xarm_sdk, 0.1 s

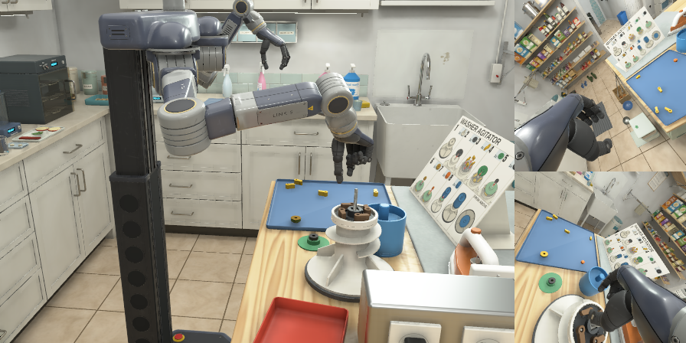R 501 -293 250, 0 0 -100, 50 87 0, 23, tips 15 21 124, 15 73 125, 6 44 74, -10 40 66, -21 39 60. L 281 421 406, 0 0 -100, -100 0 0, 40, tips 15 -19 124, 21 -74 125, 4 -75 125, -12 -75 122, -27 -77 109. Base. Camera 406 -1359 635, -10 94 -34, 99 10 0
right.set_servo_cartesian([501.1, -292.7, 250.0, 179.8, 0.0, 150.2])
right.set_gripper_position(201)
right.move_thumb(15.1, 20.7, 124.1)
right.move_index(15.5, 73.1, 125.3)
right.move_middle(6.3, 43.7, 74.3)
right.move_ring(-10.1, 40.4, 66.1)
right.move_little(-21.3, 39.1, 59.6)
left.set_servo_cartesian([281.1, 420.9, 405.9, -179.9, 0.1, -90.0])
left.set_gripper_position(353)
left.move_thumb(15.2, -19.5, 123.9)
left.move_index(21.0, -74.2, 125.1)
left.move_middle(4.1, -74.6, 125.2)
left.move_ring(-12.4, -74.9, 121.7)
left.move_little(-27.4, -77.3, 109.5)
base.move(0.0, 0.0, 0.0)

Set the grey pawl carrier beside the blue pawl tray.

right.set_servo_cartesian([518.4, -325.1, 263.3, 179.9, -0.1, 151.3])
right.set_gripper_position(207)
right.move_thumb(15.2, 20.6, 123.9)
right.move_index(15.4, 73.7, 125.2)
right.move_middle(6.2, 44.1, 74.3)
right.move_ring(-10.2, 40.1, 66.0)
right.move_little(-21.4, 39.3, 59.5)
left.set_servo_cartesian([281.2, 420.9, 406.0, -179.9, 0.1, -90.0])
left.set_gripper_position(356)
left.move_thumb(15.3, -19.2, 124.0)
left.move_index(21.0, -73.4, 125.4)
left.move_middle(4.1, -75.2, 124.9)
left.move_ring(-12.4, -74.7, 121.7)
left.move_little(-27.2, -77.7, 109.4)
